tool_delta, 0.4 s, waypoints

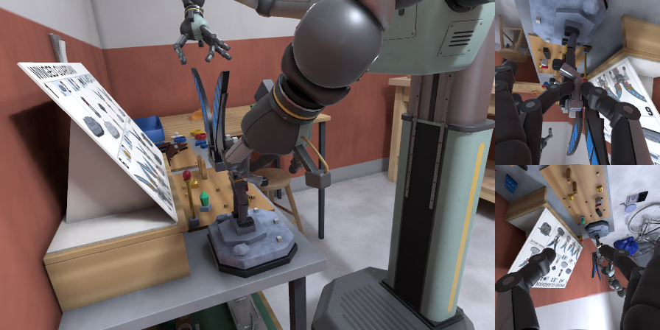R -160 0 985, 2 81 -59, 100 -1 1, 56, tips 0 -38 145, 23 101 131, 0 36 147, -23 101 131. L -11 161 432, -39 70 60, -85 -2 -53, 5, tips 0 13 144, 23 -78 145, 0 -11 146, -23 -84 143. Base. Camera 345, -3 34 94, 100 8 0

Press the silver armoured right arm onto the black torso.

R500500500500500500501t500500500i500502498m500500500r500502498 L503500501500500500495t500481490i500500500m500528484r500495497 B500500500
